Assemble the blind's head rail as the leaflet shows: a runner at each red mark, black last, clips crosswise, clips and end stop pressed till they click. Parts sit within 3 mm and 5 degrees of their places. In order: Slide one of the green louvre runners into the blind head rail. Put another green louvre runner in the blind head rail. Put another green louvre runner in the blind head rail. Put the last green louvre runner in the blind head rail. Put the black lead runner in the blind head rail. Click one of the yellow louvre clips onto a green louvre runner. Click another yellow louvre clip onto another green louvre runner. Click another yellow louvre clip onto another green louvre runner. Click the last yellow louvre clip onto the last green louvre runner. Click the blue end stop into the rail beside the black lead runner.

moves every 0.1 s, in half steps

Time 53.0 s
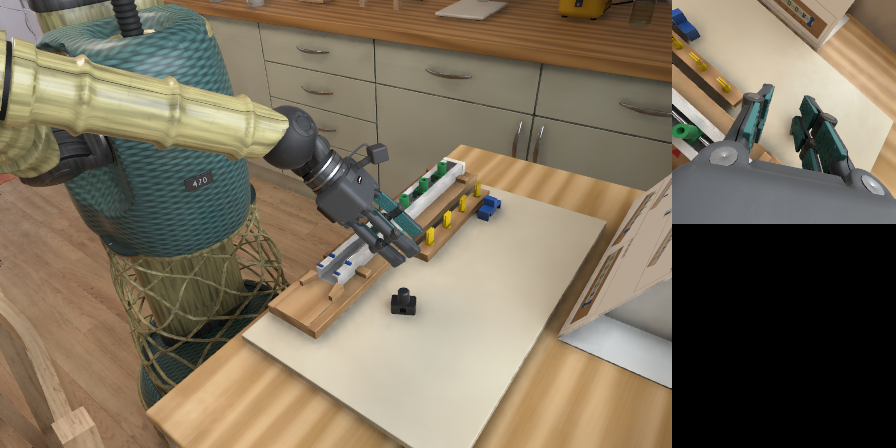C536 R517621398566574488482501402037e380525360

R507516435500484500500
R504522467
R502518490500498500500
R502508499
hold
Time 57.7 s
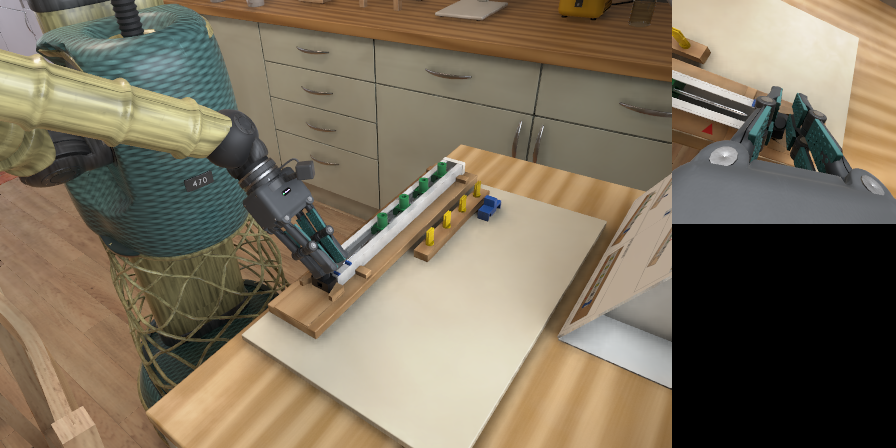C536 R487626399555574462443500418017e371520362

R506500508502500499500
hold
hold
R507500510500500500490
R517500521
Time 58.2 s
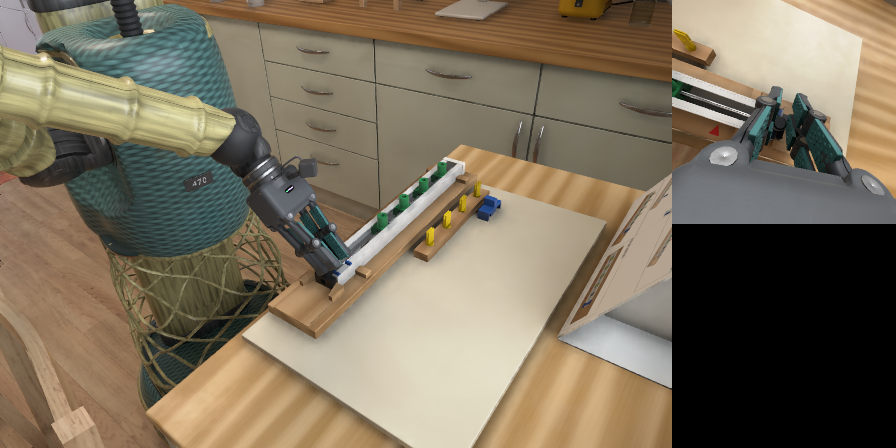C536 R489626401555574463443501418017e373520362

R524500528
R526500532
R527500534
R531500536
R534500539
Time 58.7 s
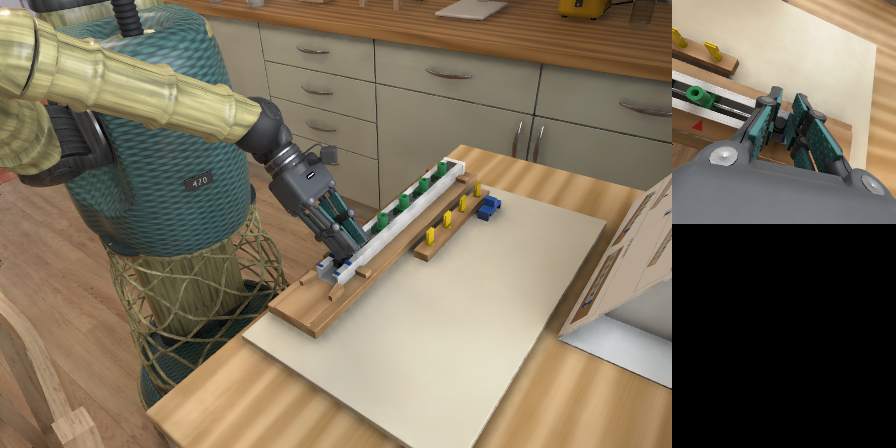C536 R497626410555575462443501418017e385518366

R532500540
R526500532
R516500519
R507500510
hold
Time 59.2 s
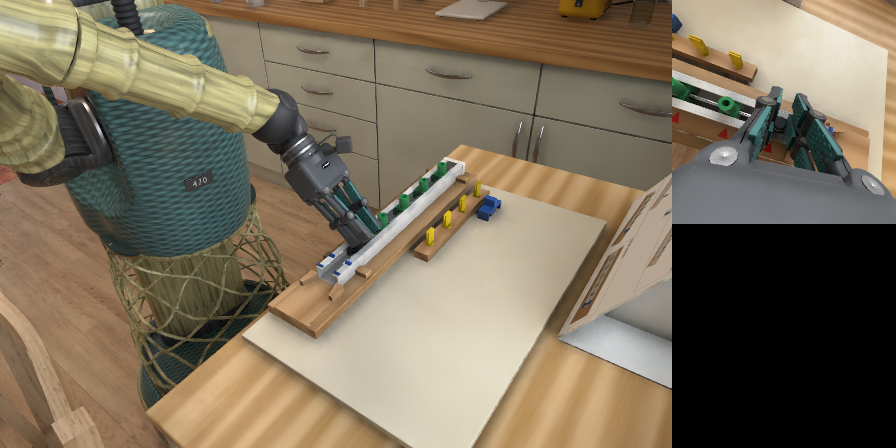C536 R502626416555575463443501418017e395517370

hold
hold
R500500500500500500515
hold
hold
hold
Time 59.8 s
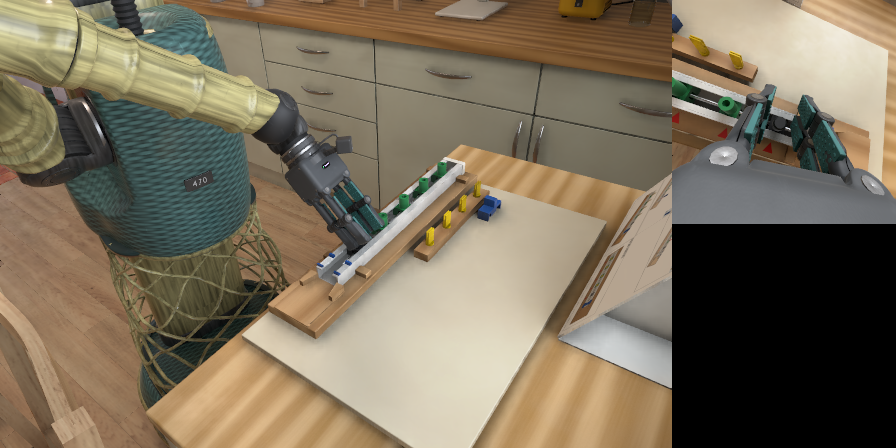C536 R502626416555575463443501418032e395517370

R501492502
R503482501
R512472507500492500500
R526464518500482500500
R537472527500474500500
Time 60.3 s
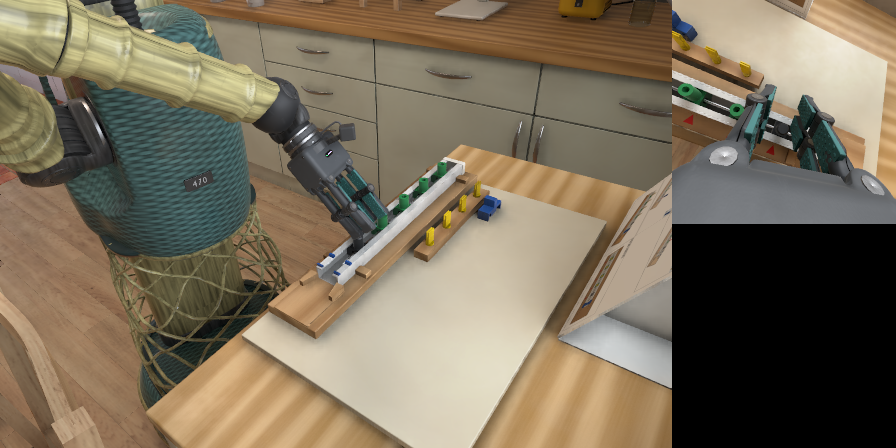C536 R505620418558575466449501414032e392515371

R546488531499468498500
R550498536501464497500
R553500537501462497500
R550502536501464497500
R550502536501464497500
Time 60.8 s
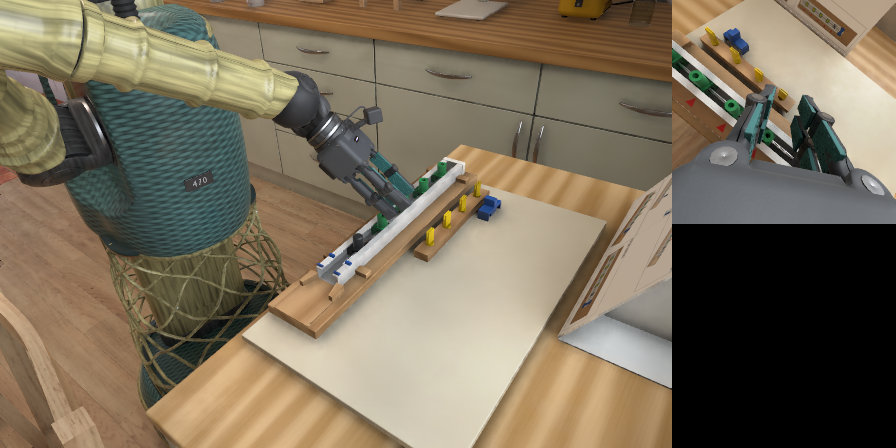C536 R518619428566574487479501402032e397519370

R550502536501462497500
R548502537501462497500
R548502537501464497500
R550504536502464499500
R550504536502464499500
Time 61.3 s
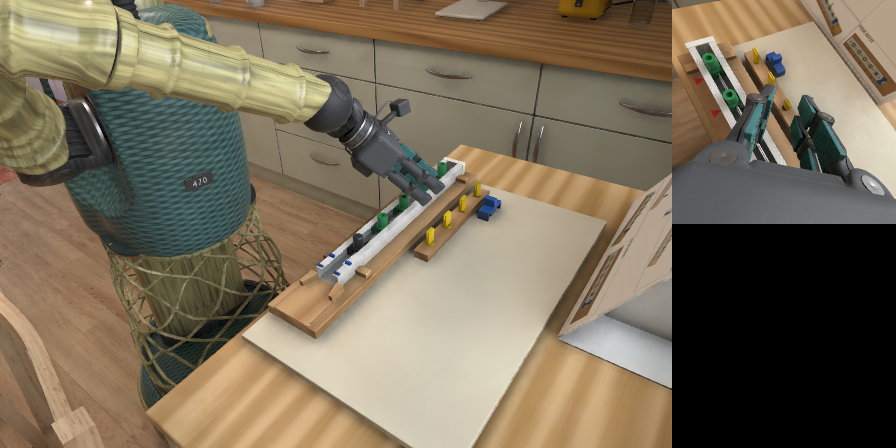C536 R532619437568573511513502401032e405522371

R550502536501464497500
R548502537501462497500e539530497
R548502537501462497500e539568470
R549502534501464497500e543602451
R549502534501464497500
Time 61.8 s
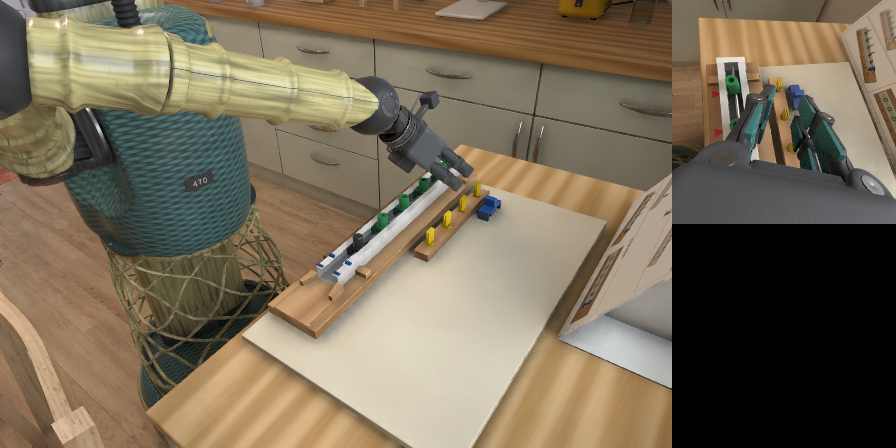C536 R546619447561572533546502411032e416535367

R548502537501464497500
R548504537501464497500
R547504533501466497500
R543508530501468497500
R531514523502476499500
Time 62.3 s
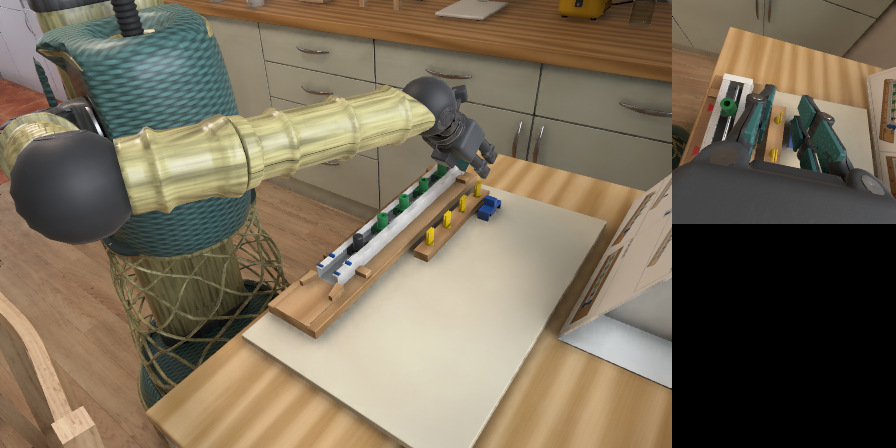C536 R559620457548571552573501432032e431567361

R517520512502488499500
R506518504
hold
R501502502500500500500
hold
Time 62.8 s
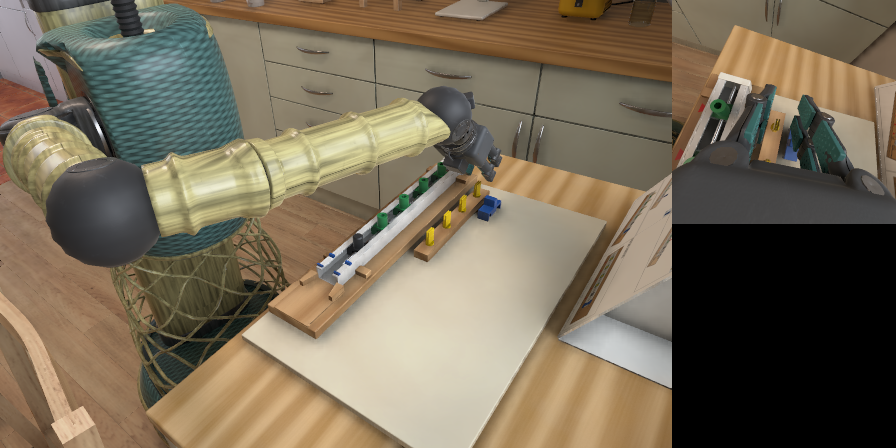C536 R561624458545570555577501436032e434573362

hold
R499508503500498500500
R499518503
R501526502
R501528502
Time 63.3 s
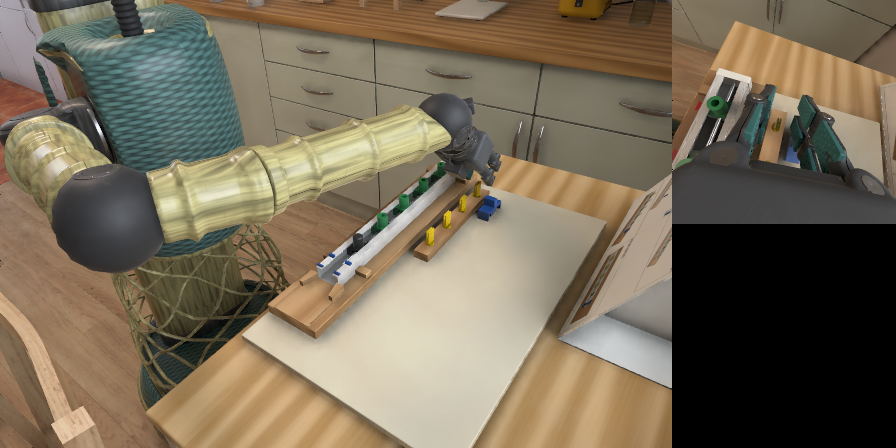C536 R561627459544570556577501437032e435575362

R500526500
R500520500
R500510500
hold
hold
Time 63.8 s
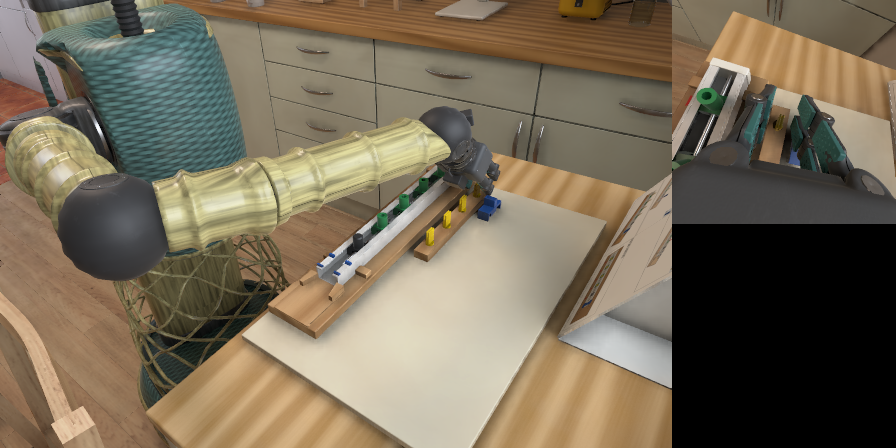C536 R561632459545570556577501437032e435578362

R500498500500500500468
hold
hold
hold
hold
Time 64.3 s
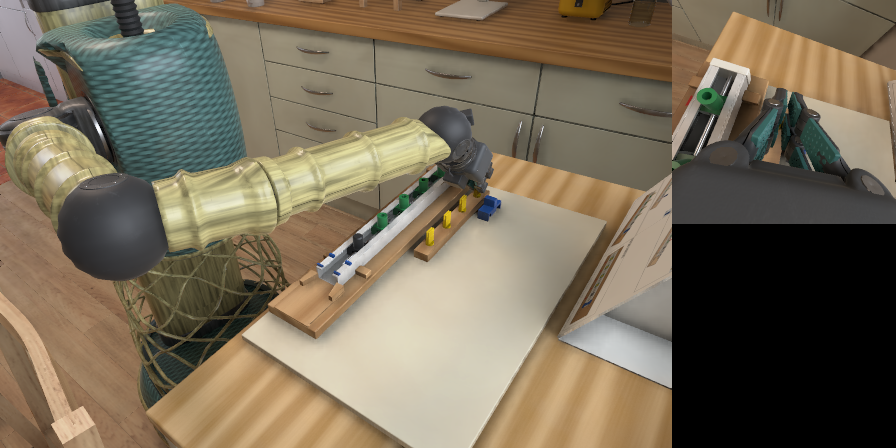C536 R561632459544570556577501437005e435578362

R498488501
R498476501
R499460503500504500500
R499450503500510500500
R494454505498520501500e485414516
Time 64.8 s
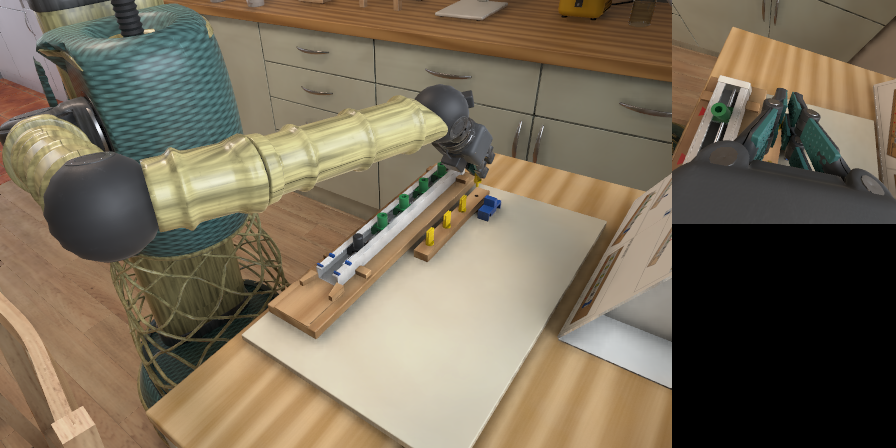C536 R561622459548570553574501432005e434571362

R491464509498530501500e480384527
R489472510499534498500e479372539
R488480508500536500500e482380546
R488486508500536500500e489396552
R489488510500536500500e491390569
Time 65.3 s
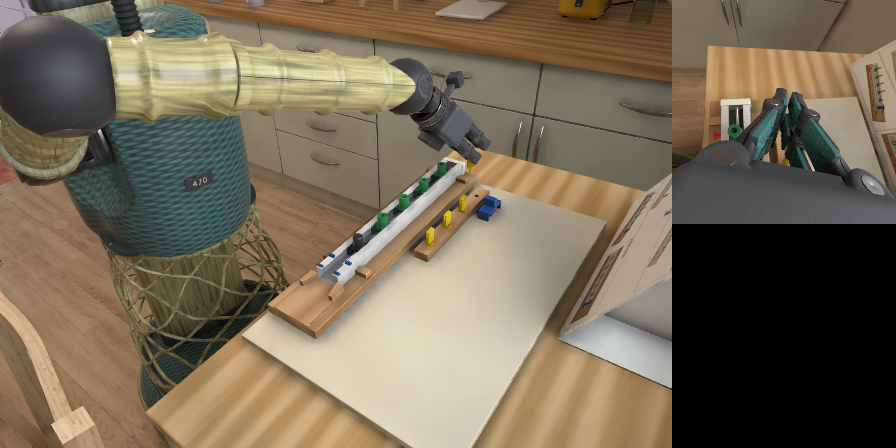C536 R558617461562570535548501412005e430540373

R487490510500536500500e494384585
R488490512498538501500e497404583
R489492510498538501500
R488496508500538500500
R488496508500538500500
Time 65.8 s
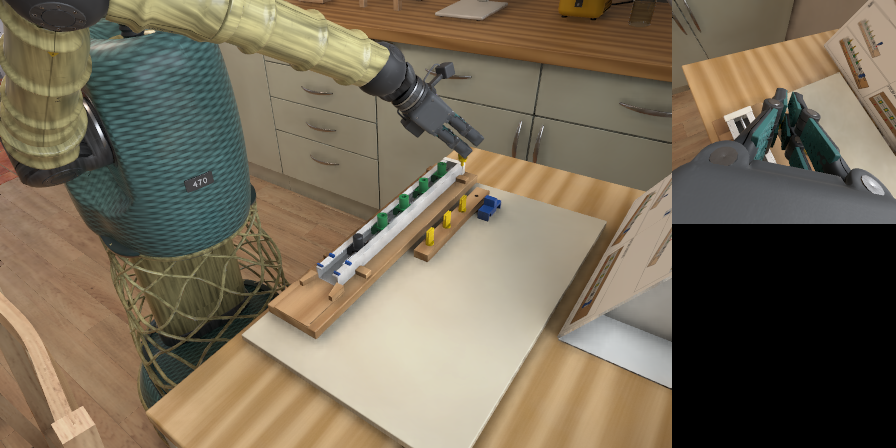C536 R555615464570570511514501401005e429519392

R489496510500536500500
R489496510500536500500
R487496510501538502500
R487496510500538500500
R487498510498536501500
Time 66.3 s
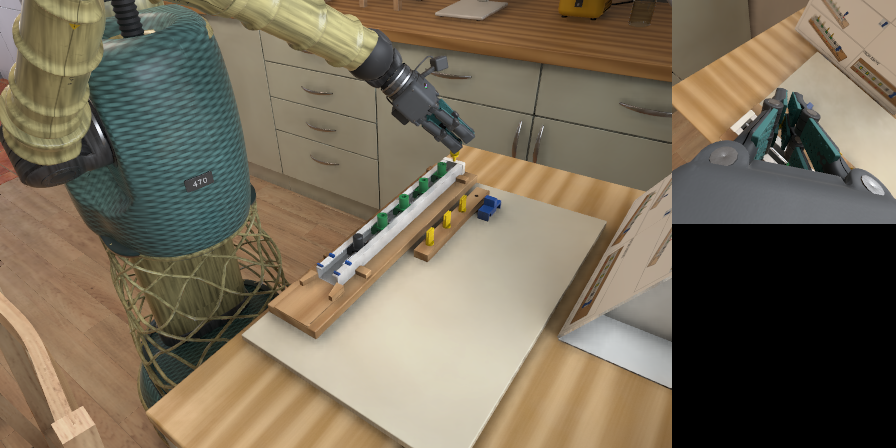C536 R551613466570570486479501402005e433513403

R489498510498536501500
R487496510500536500500
R487498510500538500500
R488500508500538500500
R488504508501534502500
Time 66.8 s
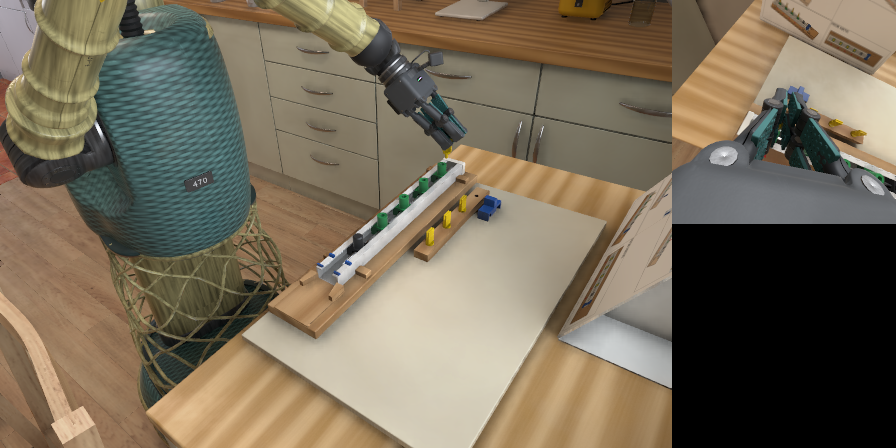C536 R548613469561570463447501415005e439509418

R488508508499528503500e526506532
R492512506498520501500e528520509
R497516504500512500500e524524495
R500512500e513516494
Re504506498
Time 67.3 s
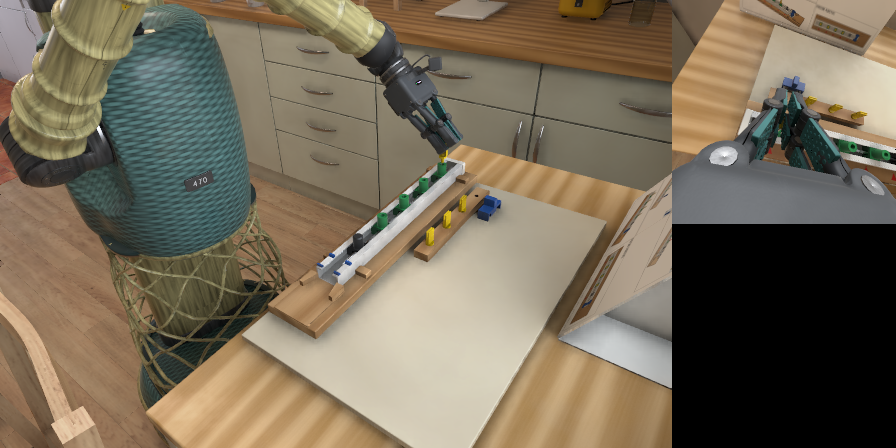C536 R547616470555571455436500423005e445513420

hold
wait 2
R498502501
R498508501
R500510500
R500510500500502500500
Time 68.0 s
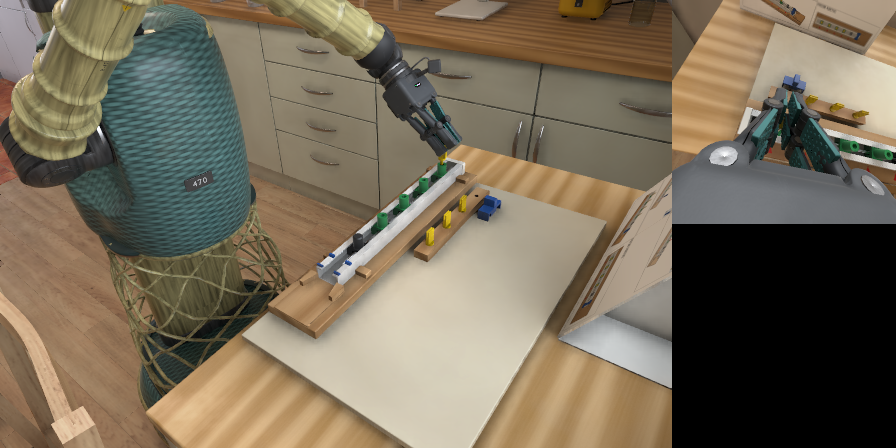C536 R546617470555571455436500423005e445513420

R500510500
R501510502
R501510502
R500510500
R500510500
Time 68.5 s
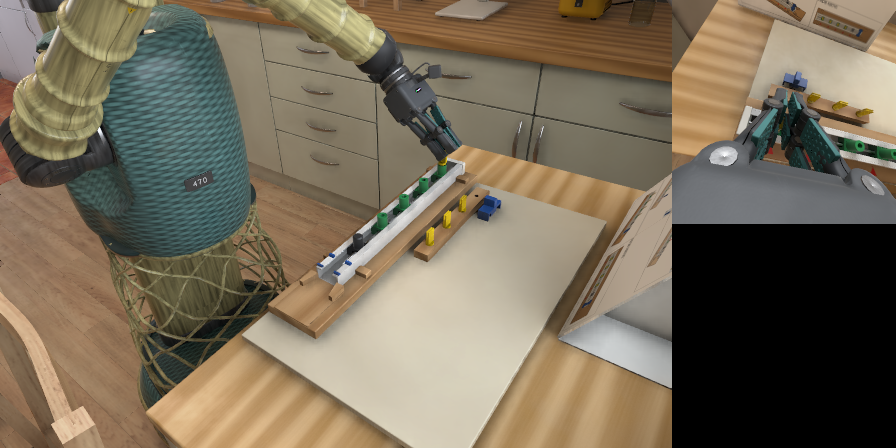C536 R546620470554571455436501423005e446514421

R500514500
R502518499e509518487
R502522499e516528477
R504526498e517532474
R502502499e495496504
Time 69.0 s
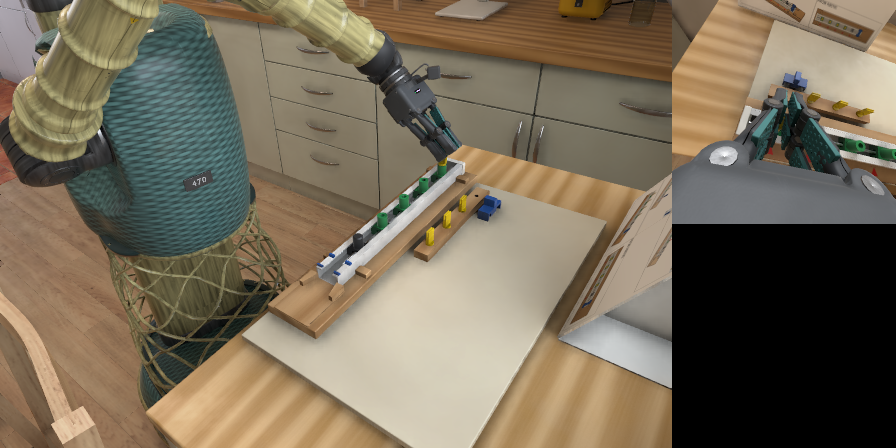C536 R546620470555570455436501424006e448518418

Re491486513
R501500502500500500500
hold
hold
hold
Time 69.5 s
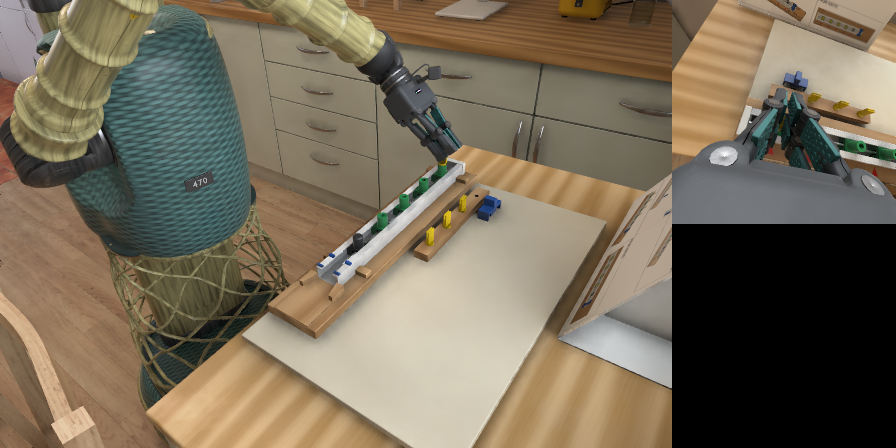C536 R547620470555571455436501423005e447516420

R497496499
R499494498
R500496500
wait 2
R500500500
hold
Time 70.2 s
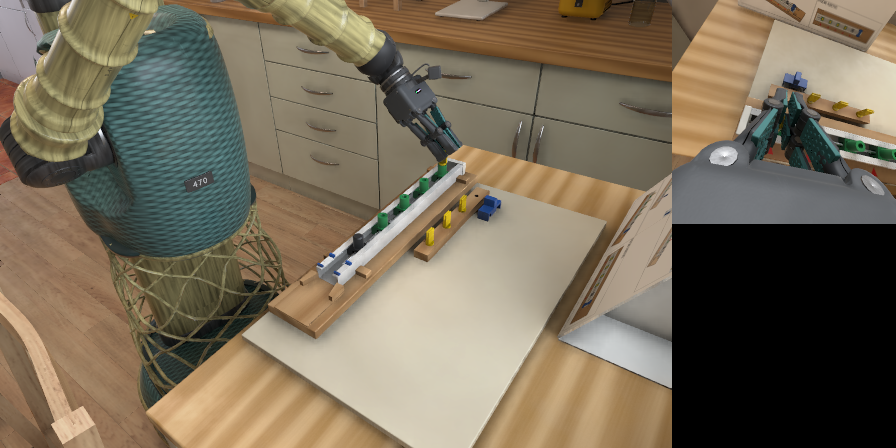C536 R547620470555570455436501423005e447516420

hold
hold
R498498501500500500522
hold
hold
hold
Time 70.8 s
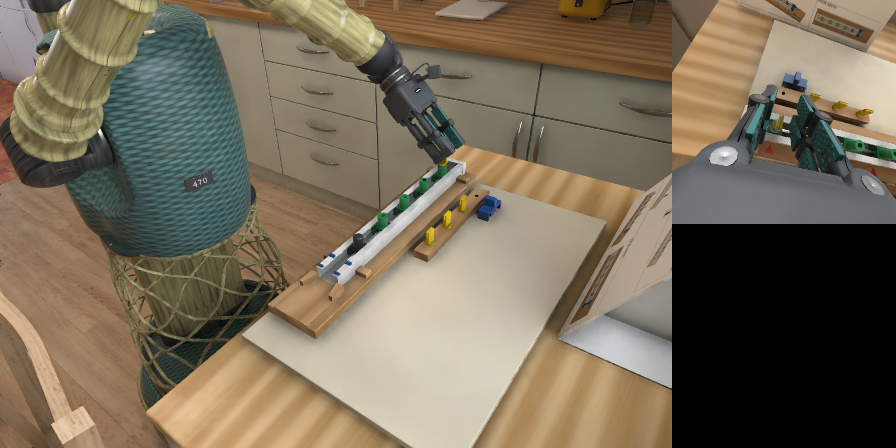C536 R546620470555570455436501423028e447516420

R500496500
R500482500500496500500
R500470496500490500500
R501466488500482500500
R504468485500472500500
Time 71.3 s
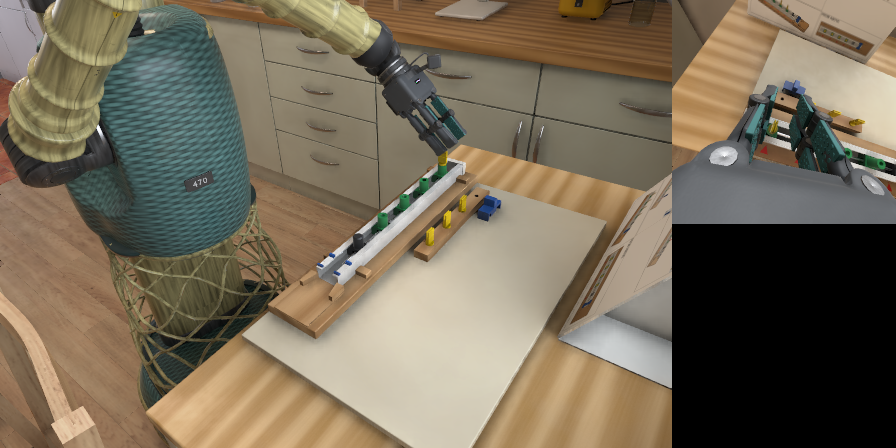C536 R547614468559570461444500417028e443514415

R505478482500466500500
R505488482501464502500
R507494481503462501500
R506496480502462499500
R504500480500462500500
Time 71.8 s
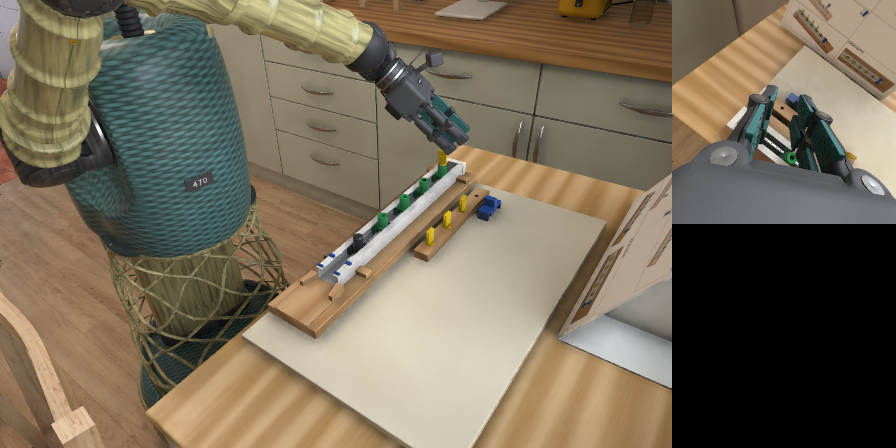C536 R548611463569571484476501403028e433517398

R505502482500462500500
R505504482500462500500
R504506480500462500500
R504506480500464500500
R504508480500464500500
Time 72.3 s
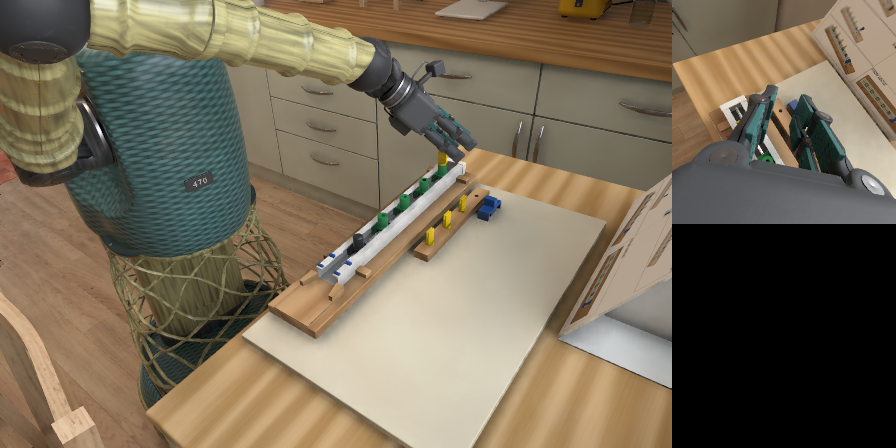C536 R549612458570571508512500401028e425524383

R504506480502462499500
R505506482503462501500
R505506482501462502500
R505506482500462500500
R504508480500462500500
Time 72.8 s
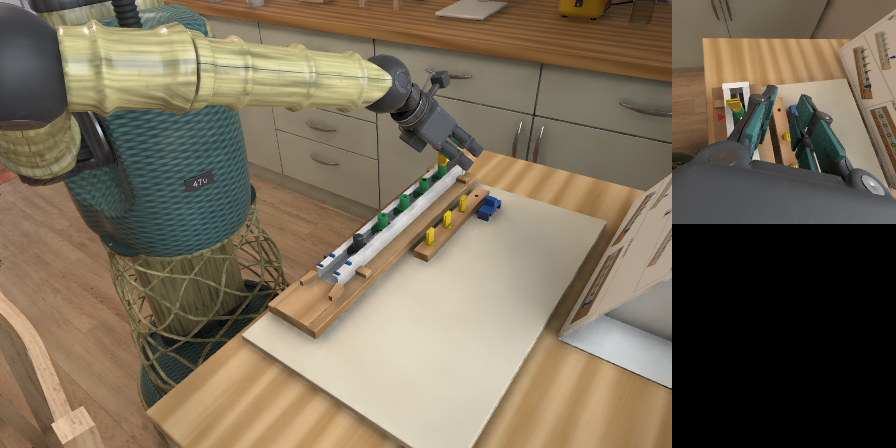C536 R551614453562571533546501411028e420536370

R503512479500462500500
R502516481500462500500
R503520483500464500500
R504526485500466500500
R505530487500472500500
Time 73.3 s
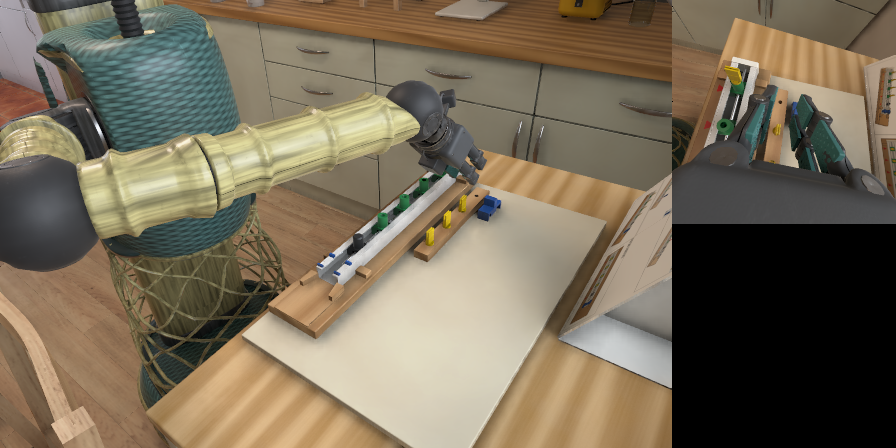C536 R551620448548571552573501432028e422567355

R503530492500482500500
R501524497500492500500
hold
hold
hold
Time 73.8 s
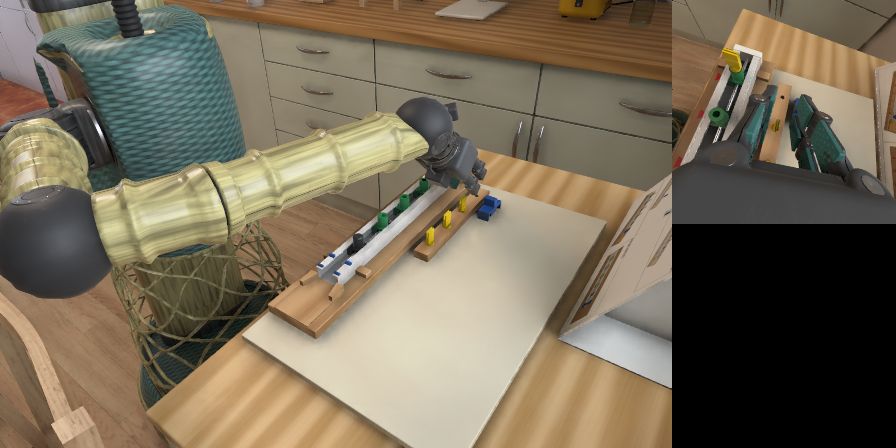C536 R552624447544571555577501436028e423576354

R500510500
R501520502
R501528502500498500500
R500528500
R500526500
